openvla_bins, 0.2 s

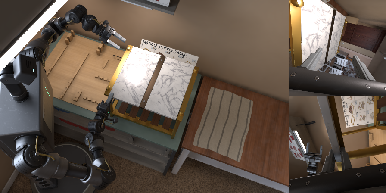R -194 -3 1699, 36 -81 47, -5 49 87, 16. L -140 -306 1672, 82 51 26, 45 -30 -84, 80. Base. Camera 1849, 5 -49 -87

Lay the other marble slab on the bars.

126 130 127 128 127 128 83 128 128 128 128 128 128 185 128 128 128
